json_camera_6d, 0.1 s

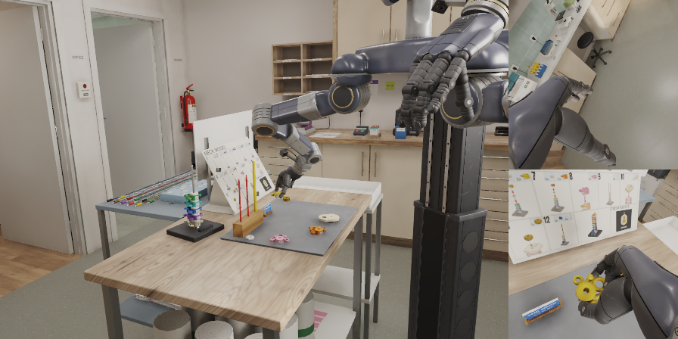R 104 99 1706, -37 92 10, -28 -21 94, 26, tips 15 17 124, 15 73 125, 6 43 67, -9 40 60, -21 40 54. L 261 -76 575, 4 97 23, 92 -12 38, 96, tips 15 12 123, 21 -106 124, 4 -106 125, -13 -107 122, -28 -104 102. Base. Camera 565, -4 -97 -23
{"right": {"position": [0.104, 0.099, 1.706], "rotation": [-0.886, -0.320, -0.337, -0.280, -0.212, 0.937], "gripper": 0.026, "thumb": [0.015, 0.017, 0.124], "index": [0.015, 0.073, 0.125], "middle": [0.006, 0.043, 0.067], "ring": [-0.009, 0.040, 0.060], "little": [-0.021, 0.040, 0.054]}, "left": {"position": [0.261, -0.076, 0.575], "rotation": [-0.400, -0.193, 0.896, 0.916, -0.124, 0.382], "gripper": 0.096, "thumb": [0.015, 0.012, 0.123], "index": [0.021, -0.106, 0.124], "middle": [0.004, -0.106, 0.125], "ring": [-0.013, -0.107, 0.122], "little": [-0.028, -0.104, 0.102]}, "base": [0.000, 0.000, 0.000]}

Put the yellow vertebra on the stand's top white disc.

{"right": {"position": [0.051, 0.077, 1.686], "rotation": [-0.818, -0.283, -0.501, -0.465, -0.187, 0.865], "gripper": 0.011, "thumb": [0.016, 0.030, 0.122], "index": [0.017, 0.061, 0.123], "middle": [0.006, 0.043, 0.064], "ring": [-0.009, 0.041, 0.057], "little": [-0.021, 0.041, 0.052]}, "left": {"position": [0.260, -0.075, 0.575], "rotation": [-0.400, -0.193, 0.896, 0.916, -0.123, 0.382], "gripper": 0.096, "thumb": [0.015, 0.012, 0.123], "index": [0.021, -0.106, 0.124], "middle": [0.004, -0.106, 0.125], "ring": [-0.013, -0.107, 0.122], "little": [-0.028, -0.104, 0.102]}, "base": [0.000, 0.000, 0.000]}
